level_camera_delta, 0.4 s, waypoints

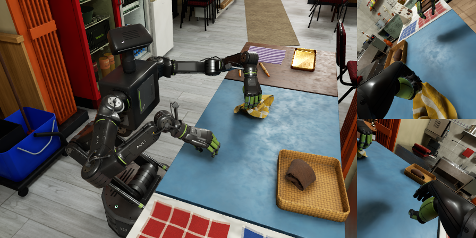R 90 736 841, 26 95 17, 96 -24 -16, 34, tips 15 22 124, 21 71 125, 4 71 125, -12 72 121, -27 74 109. L 307 751 1159, 2 100 -2, 0 2 100, 0, tips 15 -38 123, 22 -52 126, 5 -46 125, -13 -47 122, -28 -49 109. Base. Camera 1661, -1 58 82, 100 3 0

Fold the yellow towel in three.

R500500500500500500499t500500500i500500500m500500500r500500500l500500500 L475418455490441497500t506462477i496528485m500510493r500500500l500499500 B500500500
